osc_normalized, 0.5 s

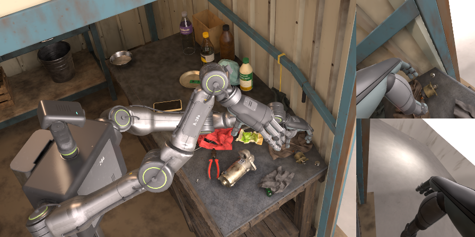R 704 97 737, 0 0 -100, 100 0 0, 114, tips 18 -13 147, 25 124 148, 5 125 149, -15 125 145, -33 123 122. L 776 642 138, -1 -1 -100, -81 -59 1, 83, tips 18 -5 148, 28 -104 149, 7 -107 149, -11 -48 78, -25 -46 71. Camera 902 -801 1727, -32 64 -70, 94 33 -13

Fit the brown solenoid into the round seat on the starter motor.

[0.000, 0.000, 0.000, 0.000, 0.000, 0.000, -1.00, 0.000, 0.000, 0.000, 0.000, 0.000, 0.000, 0.000, 0.000, 0.000, 0.000, 0.000, 0.000, 0.000, 0.000, 0.000, 0.055, 0.033, -0.261, 0.000, 0.000, 0.000, -0.26, 0.000, 0.000, 0.000, 0.000, -0.008, 0.000, 0.000, 0.014, 0.000, 0.000, 0.000, 0.000, 0.000, 0.000, 0.000]
